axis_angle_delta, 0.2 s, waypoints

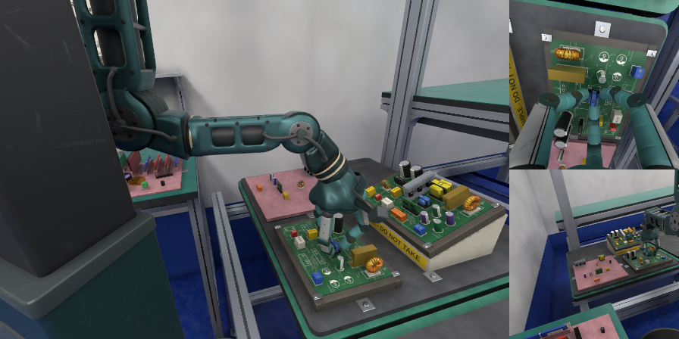R 195 -274 -1, 0 -2 -100, -28 96 -2, 20, tips 0 -18 152, 16 9 152, -15 9 152. Base. Camera -208 -304 334, 83 40 -40, 41 -91 -6

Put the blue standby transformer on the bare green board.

position: 0.0 0.0 -0.2; rotation: 0.70 -0.04 -0.71 0.4; gripper: 0.5; thumb: 0.0 0.8 -0.4; index: -0.9 -0.8 -0.5; middle: 0.9 -0.5 -0.4
base: 0.0 0.0 0.0
